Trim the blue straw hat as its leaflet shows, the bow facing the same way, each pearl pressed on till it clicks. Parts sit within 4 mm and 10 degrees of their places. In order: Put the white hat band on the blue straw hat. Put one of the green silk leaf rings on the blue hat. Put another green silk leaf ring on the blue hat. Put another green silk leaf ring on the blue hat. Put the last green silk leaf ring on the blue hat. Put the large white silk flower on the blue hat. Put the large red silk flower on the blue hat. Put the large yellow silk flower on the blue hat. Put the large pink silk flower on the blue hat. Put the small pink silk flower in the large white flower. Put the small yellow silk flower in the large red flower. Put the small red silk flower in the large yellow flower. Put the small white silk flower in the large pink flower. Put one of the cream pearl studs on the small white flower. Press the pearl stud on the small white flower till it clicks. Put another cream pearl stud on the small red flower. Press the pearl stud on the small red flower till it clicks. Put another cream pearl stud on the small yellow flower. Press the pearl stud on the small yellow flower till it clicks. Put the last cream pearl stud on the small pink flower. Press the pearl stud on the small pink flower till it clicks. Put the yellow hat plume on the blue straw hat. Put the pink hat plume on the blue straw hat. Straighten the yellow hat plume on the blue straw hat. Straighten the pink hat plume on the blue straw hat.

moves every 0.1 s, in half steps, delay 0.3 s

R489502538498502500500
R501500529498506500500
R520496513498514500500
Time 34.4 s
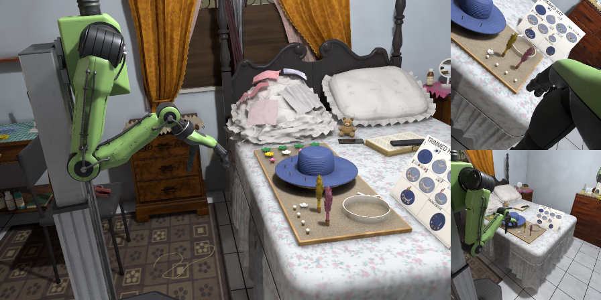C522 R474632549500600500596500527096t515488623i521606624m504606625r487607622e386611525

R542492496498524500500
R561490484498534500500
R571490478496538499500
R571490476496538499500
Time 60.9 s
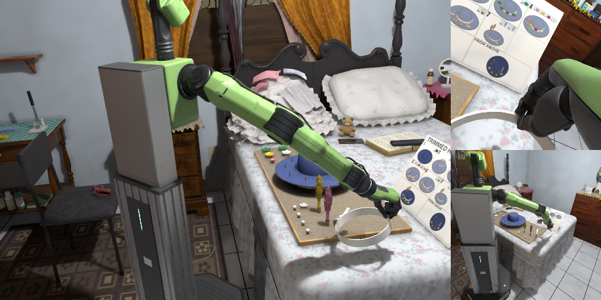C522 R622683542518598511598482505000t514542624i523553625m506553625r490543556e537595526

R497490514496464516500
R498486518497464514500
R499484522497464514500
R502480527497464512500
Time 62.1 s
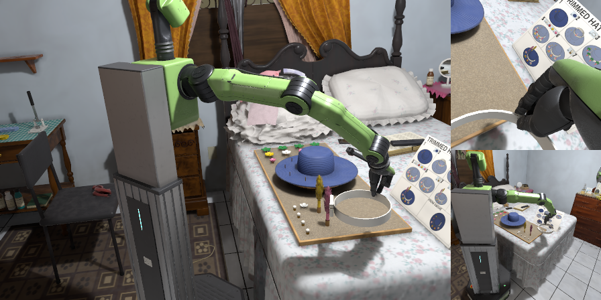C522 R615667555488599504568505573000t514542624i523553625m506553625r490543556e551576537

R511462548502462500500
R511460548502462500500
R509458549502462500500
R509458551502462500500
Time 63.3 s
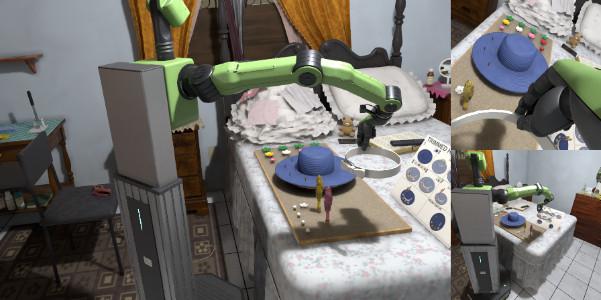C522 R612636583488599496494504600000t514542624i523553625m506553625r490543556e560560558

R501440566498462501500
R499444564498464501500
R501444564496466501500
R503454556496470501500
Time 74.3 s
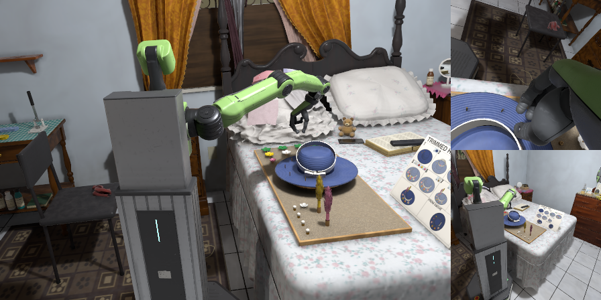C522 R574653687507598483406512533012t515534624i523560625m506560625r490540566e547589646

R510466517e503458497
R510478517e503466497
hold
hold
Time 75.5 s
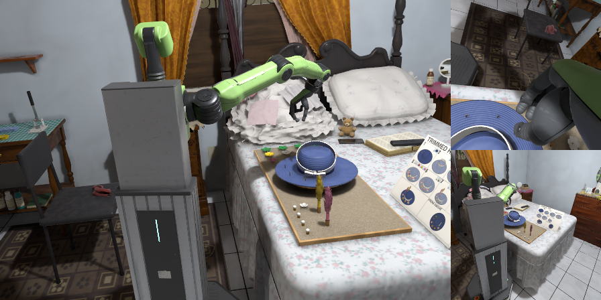C522 R574640687507598483407512534013t515533624i523561625m506561625r490540566e547575646

R525510518503536503500
R526514519503536503500
R526518519505536505500
R527520517507536506500
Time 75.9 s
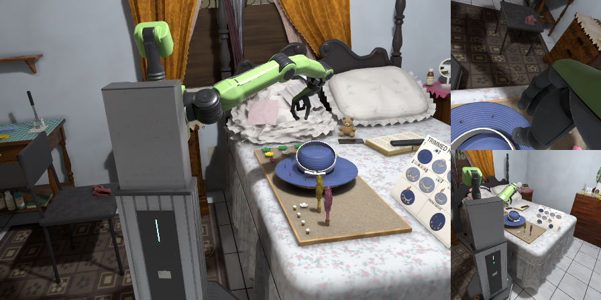C522 R576639687502598482416511552025t515527624i523567625m506567625r490540566e549574641

R529522517509534506500
R529524517511534507500
R529526515515532508500
R531528516519532508500
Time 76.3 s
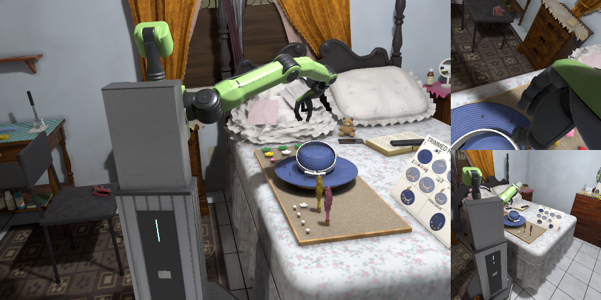C522 R579641687495599486432506573025t515527624i523567625m506567625r490540566e552574634

R532532514521530509500
R532534514521528507500
R532536514523526505500
R531536516525524506500
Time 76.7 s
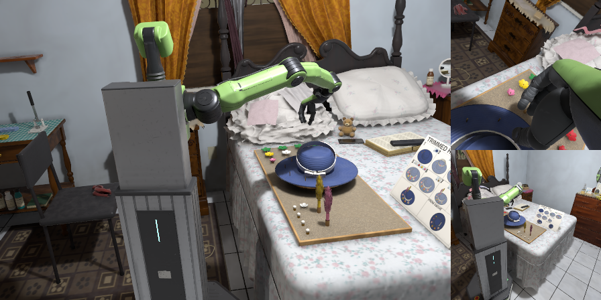C522 R582645688488599498450495587025t515527624i523567625m506567625r490540566e556576625

R532538514528524504500
R532542514528524504500
R534546514526524502500
R533550516524526502500
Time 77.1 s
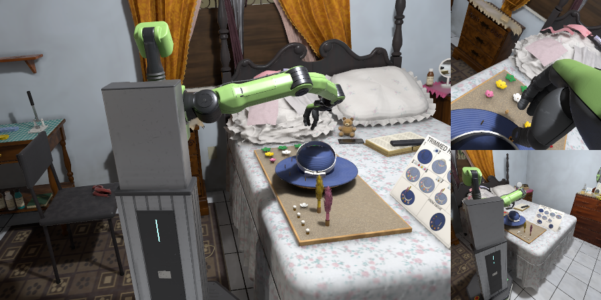C522 R586650688484597517468479592025t515527624i523567625m506567625r490540566e560583613

R533550516520526501500
R531546517515522499500
R527536517507518497500
R519524517502510499500
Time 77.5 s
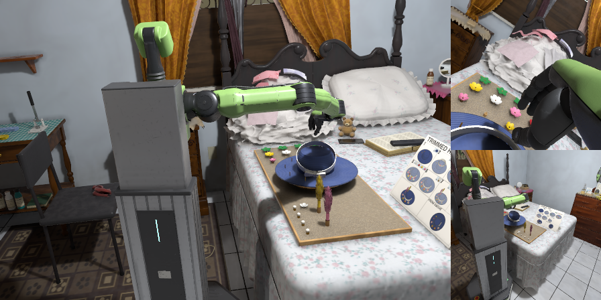C522 R591657689487592537485461591025t515527624i523567625m506567625r490540566e562595602

R512514517500504500500
hold
R511510515
R511512515500502500500
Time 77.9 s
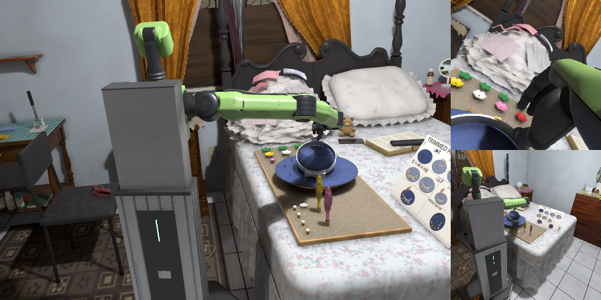C522 R595662690493589545496455589025t515527624i523567625m506567625r490540566e561602598

R510522519500508500500
R509532525500514500500
R508538527500518500500
R508540527500520500500
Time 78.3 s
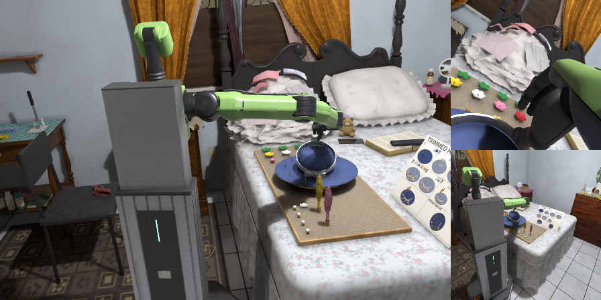C522 R595663690494589545497455589025t515527624i523567625m506567625r490540566e561603598

R508538527500520500500
R509534525500518500500
R507524522500512500500
hold
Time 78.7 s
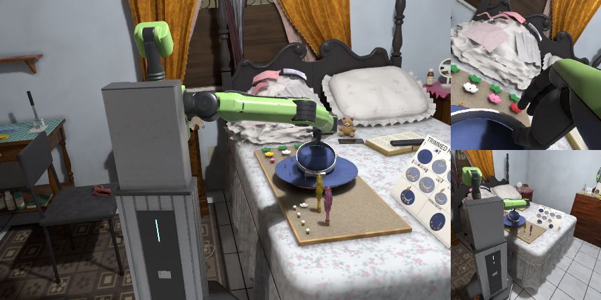C522 R595668692499589545509455589025t515527624i523567625m506567625r490540566e561606596

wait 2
R508512516t500505500i500496500m500496500
hold
Ri500496500m500496500
Rt500504500i500496500m500496500
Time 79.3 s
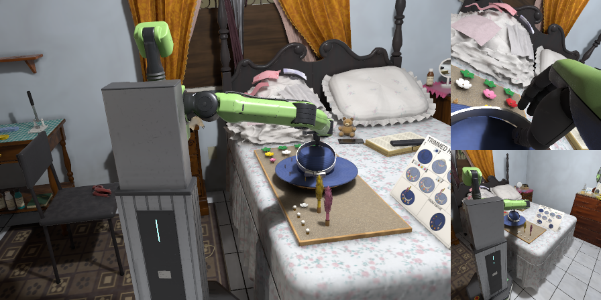C522 R595671692503589545515455588025t515527624i523567625m506567625r490540566e561608595

Rt500503500i500496500m500496500
Rt500503500i500496500m500496500
Rt500503500i500496500m500496500
Rt500504500i500496500m500496500
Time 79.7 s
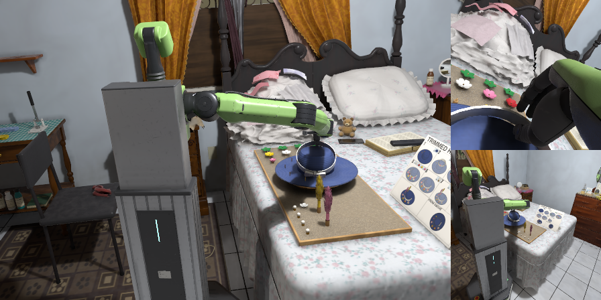C522 R595671692503589545515455588016t515532624i523562625m506563625r490540566e561608595

Ri500496500m500495500
Rt500504500i500495500m500495500
Rt499504500i500495500m500495500
Rt499504500i500498500m500498500
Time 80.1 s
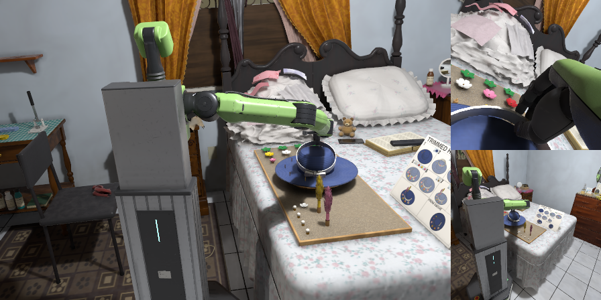C522 R595671692503589545515455588007t515536624i523557625m506557625r490540566e561608595

R510504517498498500500t500504500i500501500m500501500
R514492518498492500500t501504499i499496499m500497499
R519476517498486500500t501512495i498492497m499493496r500500497
R521464515496482499500t502520491i498489496m499490495
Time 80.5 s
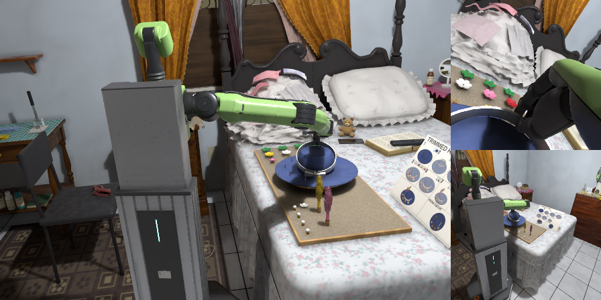C522 R595671692503589545515455588000t515540624i524554626m506553626r490540566e561608595

R523448514490478500500t502521490r500500497
R526438510482476500500t502521491i498490496r500500497
R524436512473478502500i497489496r500500497
R518440519469482501500
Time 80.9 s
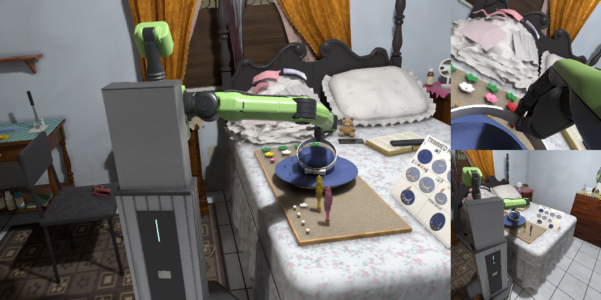C522 R596665692499590544508456590000t515540624i523552625m506550624r490541564e561603598

R510448529465486500500i497491496m499492496r500500497
R500454537463488500500
R489464547463490500500
R479472557463494500500r500501498
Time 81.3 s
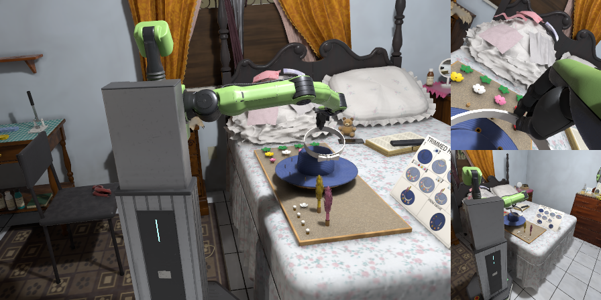C522 R598651691493596529494471596000t515540624i524551625m506551624r490541561e561586609

R474484560465496500500
R472492557469496499500
R481500545480498499500i498490496r500501499
R497504530
